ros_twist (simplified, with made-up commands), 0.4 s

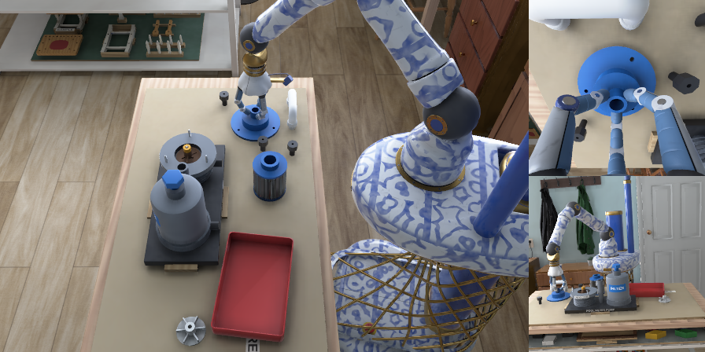R 530 -189 865, 1 0 -100, 30 95 0, 24, tips 0 -21 146, 17 10 146, -17 10 146. Base. Camera 268 817 1874, 14 -60 -78, -97 -23 0

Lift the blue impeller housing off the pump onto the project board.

twist: {linear: {x: 0.000, y: 0.000, z: 0.003}, angular: {x: 0.00, y: 0.00, z: -0.02}}
gripper: {position: 0.032}
thumb: {thumb_x: 0.000, thumb_y: -0.027, thumb_z: 0.006}
index: {index_x: 0.030, index_y: 0.015, index_z: 0.009}
middle: {middle_x: -0.027, middle_y: 0.018, middle_z: 0.009}
cmd_vel: {linear: {x: 0.000, y: 0.000}, angular: {z: 0.000}}
